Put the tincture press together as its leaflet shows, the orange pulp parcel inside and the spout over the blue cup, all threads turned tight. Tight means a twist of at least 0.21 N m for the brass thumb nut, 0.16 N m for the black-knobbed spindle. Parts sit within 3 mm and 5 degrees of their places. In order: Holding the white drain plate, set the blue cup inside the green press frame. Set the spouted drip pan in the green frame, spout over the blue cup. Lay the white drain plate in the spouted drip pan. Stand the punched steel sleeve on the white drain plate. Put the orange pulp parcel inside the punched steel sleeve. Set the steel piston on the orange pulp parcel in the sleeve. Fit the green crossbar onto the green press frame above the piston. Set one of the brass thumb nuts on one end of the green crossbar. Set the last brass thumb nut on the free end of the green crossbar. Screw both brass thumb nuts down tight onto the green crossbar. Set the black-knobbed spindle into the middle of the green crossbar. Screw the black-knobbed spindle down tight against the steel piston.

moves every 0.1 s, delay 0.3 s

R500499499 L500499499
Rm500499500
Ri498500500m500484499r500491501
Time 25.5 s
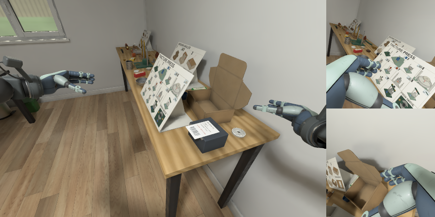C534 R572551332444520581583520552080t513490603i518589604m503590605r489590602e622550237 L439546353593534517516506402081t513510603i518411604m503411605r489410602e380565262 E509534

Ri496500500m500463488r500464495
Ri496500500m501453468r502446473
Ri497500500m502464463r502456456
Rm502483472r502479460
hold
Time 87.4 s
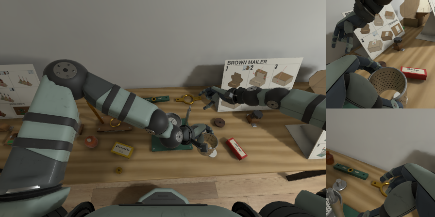C554 R547622352434575492488500599046t513499604i513580605m505536562r492534555e616559275 L543626303557578473458499409061t513497605i520424605m505424605r492463547e447553308 E500554

B507440562
B506441561
B506444559
B505446556
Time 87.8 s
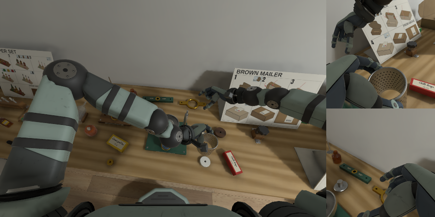C554 R547622352434575492488500599046t513499604i513580605m505536562r492534555e616559276 L543626303557578473458499409061t513497605i520424605m505424605r492463547e447553308 E500554

B505449553
B505453548
B504459543
R499499499 B503465537
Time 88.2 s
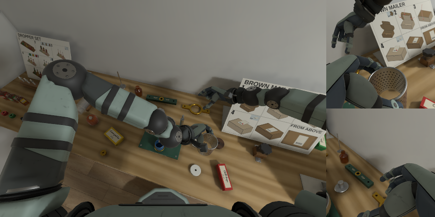C554 R546622352434575492488500599046t513499604i513580605m505536562r492534555e615559276 L543626303557578473458499409061t513497605i520424605m505424605r492463547e446553308 E500554

B502470531
B502476524
B501484517
B500492509
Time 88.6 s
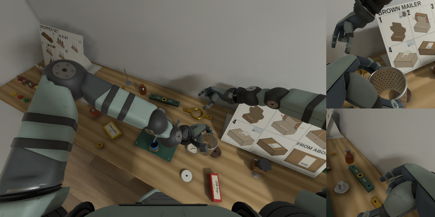C554 R546622352434574492488500599046t513499604i513580605m505536562r492534555e615559275 L543626303556578473458499409061t513497605i520424605m505424605r492463547e445553307 E500554

hold
hold
hold
hold
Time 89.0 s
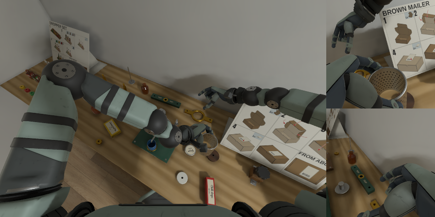C554 R546622352434574492488500599046t513499604i513580605m505536562r492534555e615559275 L542626302556578473458499409061t513497605i520424605m505424605r492463547e445553307 E500554

hold
hold
hold
hold
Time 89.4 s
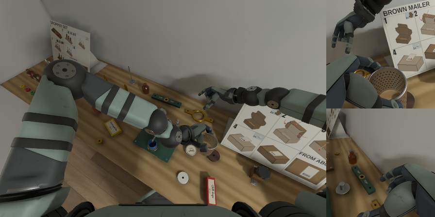C554 R547622352434575492488500599046t513499604i513580605m505536562r492534555e616559275 L543626303557578473458500409061t513497605i520424605m505424605r492463547e447553308 E500554

hold
L493499510500497500500
L488499522500494500500
L482499534500491500500
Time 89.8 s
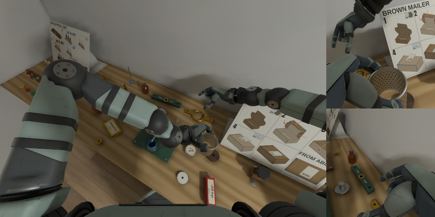C554 R546622352434575492488500599046t513499604i513580605m505536562r492534555e616559275 L543626303557578473458499409061t513497605i520424605m505424605r492463547e447553308 E500554

L478499542500489500500
L476499547500487500500
L476499547500487500500
L476499547501487500500e484506499
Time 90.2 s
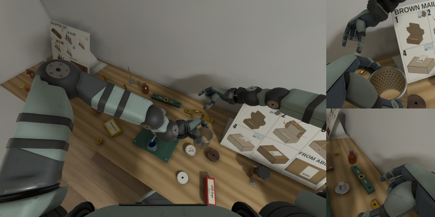C554 R546622352434575492488500599046t513499604i513580605m505536562r492534555e616559275 L539626312558578478465499406061t513497605i520424605m505424605r492463547e442553307 E500554

L475499546501487500500
L470501539500486500500
L465503528500485500500
L460507506501484500500
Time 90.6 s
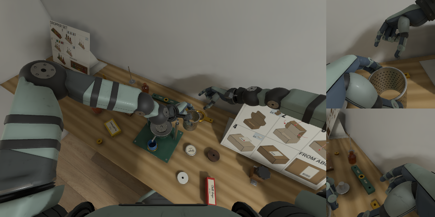C554 R547622352434575492488500599046t513499604i513580605m505536562r492534555e616559275 L529626333561578490484499401061t513497605i520424605m505424605r492463547e435553307 E500554

L457510486501484500500
L459511473500486500500
L464510470500489500500
L472508475500492500500
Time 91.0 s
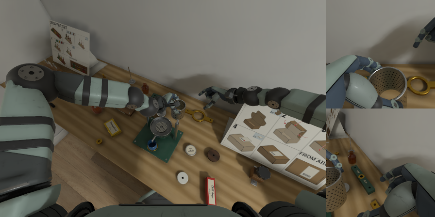C554 R547622352434575492488500599046t513499604i513580605m505536562r492534555e616559274 L514628345562578504506500400061t513497605i520424605m505424605r492463547e428554305 E500554

L481505483500494500500e493505499
L490503491t500484500i500507501
hold
hold
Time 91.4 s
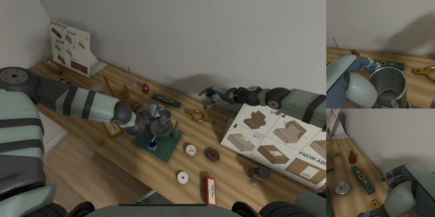C554 R547622352434575492488500599046t513499604i513580605m505536562r492534555e616559275 L499633335561578515524500403061t513497605i520424605m505424605r492463547e421554303 E500554

hold
hold
hold
L500503499
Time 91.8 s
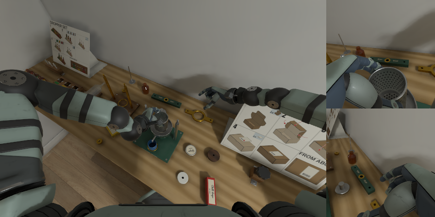C554 R547622352434575492488500599046t513499604i513580605m505536562r492534555e616559275 L497634333560578516526500403061t512497605i520424606m505424605r492463547e419556302 E500554

L500507500499500499500
L499508500
L499506499
L499505498
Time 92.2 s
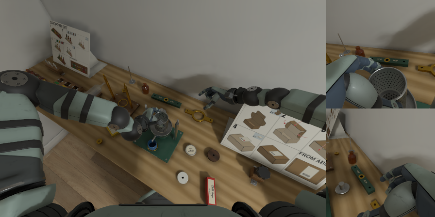C554 R547622352434575492488500599046t513499604i513580605m505536562r492534555e616559275 L497635333560578516526500403061t512497605i520424606m505424605r492463547e419556303 E500554

L499504498
L499504499
L499505499
hold
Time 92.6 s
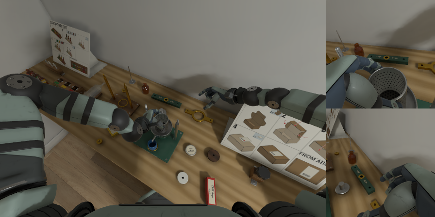C554 R547622352434575492488500599046t513499604i513580605m505536562r492534555e616559275 L497638333561578515526499403061t512497605i520424606m505424605r492463547e419559303 E500554

hold
L500500499t501488500i499505500m500506500
L500500499t500496500i500502500m500502500
Lt500501500i500499500m500499500
hold
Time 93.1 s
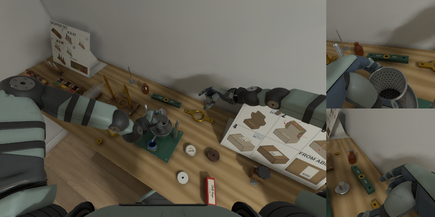C554 R547622352434575492488500599046t513499604i513580605m505536562r492534555e616559275 L497640333561578515526499403061t513498605i520424606m505424605r492463547e418561303 E500554

Li500499500m500499500
L499498499t500501500i500499500m500499500
L499488498t500503500i500497500m500497500
L499476498t500507500i500493500m500492500r500501502
L499467498500498500500i500493500r500502505
L499461498500497500500r500502505
L500453499500495500500r500502505
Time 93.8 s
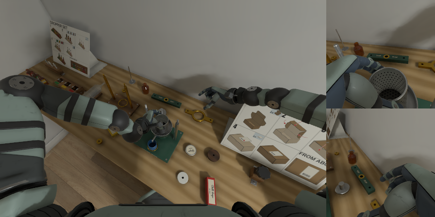C554 R547622352434575492488500599046t513499604i513580605m505536562r492534555e616559275 L497638333561578515526499403066t513501605i520421606m505422605r492463547e419559303 E500554

L498449499500492501500r500501504e515456486
L491453501500491501500
L483464504500491500500
L470484508500491500500r500500501
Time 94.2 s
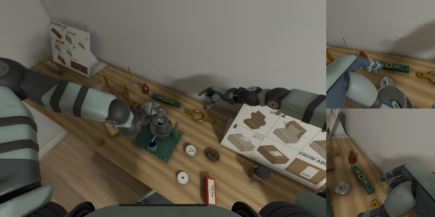C554 R547622352434575492488500599046t513499604i513580605m505536562r492534555e616559275 L497621333560578518530499405080t513507604i520414606m505415605r492466552e422544300 E500554

L459503511500490500500
L453516514500491500500
L452522514500492500500
L452524514500492501500e460532491
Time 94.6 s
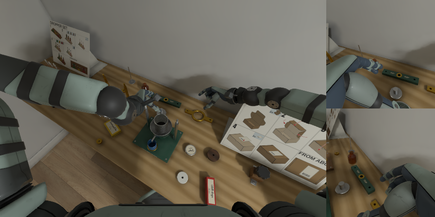C554 R546622352434575492488500599046t513499604i513580605m505536562r492534555e616559275 L489607336556578526543499410080t513507604i520415606m505415605r492466555e420533293 E500554

R500499498 L452525513500492501500e461533487
L452525513500492500500
L452524514500492500500
L452524514500492500500
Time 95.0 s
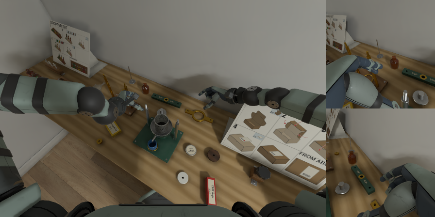C554 R547622352434575492488500599046t513499604i513580605m505536562r492534555e616559275 L469615342552579533554499416080t513507604i520415606m505415605r492466555e405542289 E500554

L453524514501492501500
L453524514501492501500
L453524513500492500500
L453524513500492500500
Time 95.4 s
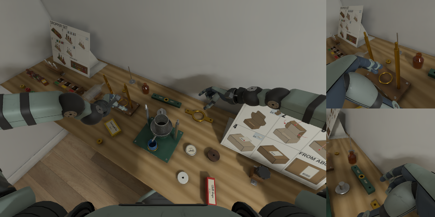C554 R547622352434575492488500599046t513499604i513580605m505536562r492534555e617559275 L449626349548579538564499423080t513507604i520415606m505415605r492466555e391555280 E500554

L453524514500492501500
L453524514500493501500e496515497
L454524514500493500500
L455523513500492500500
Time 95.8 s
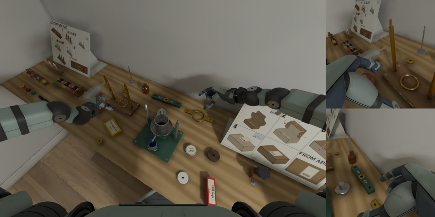C554 R547622352434575492488500599046t513499604i513580605m505536562r492534555e617559275 L428637355542579544573499431080t513507604i520415606m505415605r492466555e384563273 E500554

L459521512501493500500
L469515509501494500500
L479510505500496501500
L490504502
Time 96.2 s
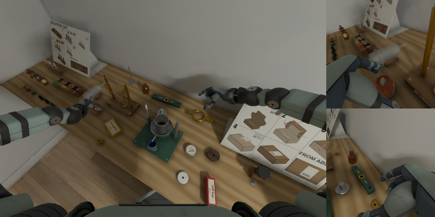C554 R547622352434575492488500599046t513499604i513580605m505536562r492534555e617559275 L407648361536580548580499440080t513507604i520415606m505415605r492466556e383568272 E500554

hold
L501499499
hold
hold
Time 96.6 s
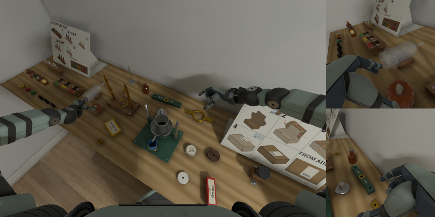C554 R547622352434575492488500599046t513499604i513580605m505536562r492534555e617559275 L397654364533580550583500445080t513507604i520415606m505415605r492466556e384571274 E500554

hold
L501499499
L502499499
hold
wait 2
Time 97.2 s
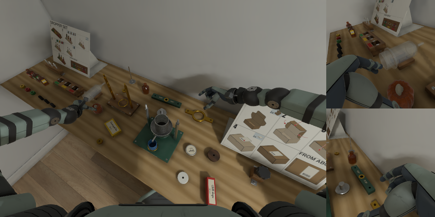C554 R547622352434575492488500599046t513499604i513580605m505536562r492534555e617559275 L397654365533580550583500445080t513507604i520415606m505415605r492466556e385571274 E500554

Li499500500m500501500
Lt500501500i498499500m499512499
Lt500502499i495497499m499532489
Lt500503499i494497498m500544470
Lt500503499i495497498m501535461
Lm501517469
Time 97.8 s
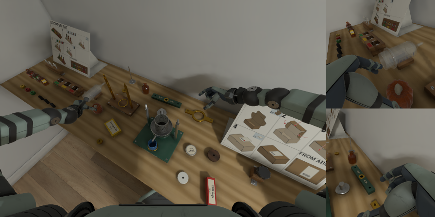C554 R547622352434575492488500599046t513499604i513580605m505536562r492534555e617559275 L397654365533580550583500445078t513507604i519415606m505417605r492466556e385571274 E500554

hold
Lm500501495
hold
hold
